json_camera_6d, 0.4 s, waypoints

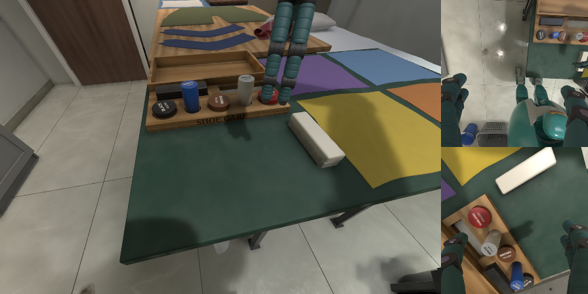R 92 -126 270, 0 66 75, -24 73 -64, 126, tips 0 -75 145, 12 74 146, -12 74 147. L -238 -267 -46, 0 67 74, 98 -16 14, 126, tips 0 75 145, 12 -74 147, -12 -74 147. Base. Head -12 48. Camera 1042, 0 -67 -74
{"right": {"position": [0.092, -0.126, 0.270], "rotation": [0.970, 0.183, -0.159, -0.242, 0.726, -0.644], "gripper": 0.126, "thumb": [0.000, -0.075, 0.145], "index": [0.012, 0.074, 0.146], "middle": [-0.012, 0.074, 0.147]}, "left": {"position": [-0.238, -0.267, -0.046], "rotation": [-0.207, -0.727, 0.655, 0.978, -0.155, 0.137], "gripper": 0.126, "thumb": [0.000, 0.075, 0.145], "index": [0.012, -0.074, 0.147], "middle": [-0.012, -0.074, 0.147]}, "base": [0.000, 0.000, 0.000], "head": [-0.209, 0.839]}

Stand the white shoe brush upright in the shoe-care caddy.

{"right": {"position": [0.164, -0.084, 0.252], "rotation": [0.985, -0.126, 0.115, 0.170, 0.737, -0.654], "gripper": 0.126, "thumb": [0.000, -0.075, 0.145], "index": [0.012, 0.074, 0.146], "middle": [-0.012, 0.074, 0.147]}, "left": {"position": [-0.238, -0.267, -0.046], "rotation": [-0.207, -0.727, 0.654, 0.978, -0.155, 0.138], "gripper": 0.126, "thumb": [0.000, 0.075, 0.145], "index": [0.012, -0.074, 0.147], "middle": [-0.012, -0.074, 0.147]}, "base": [0.000, 0.000, 0.000], "head": [-0.210, 0.838]}
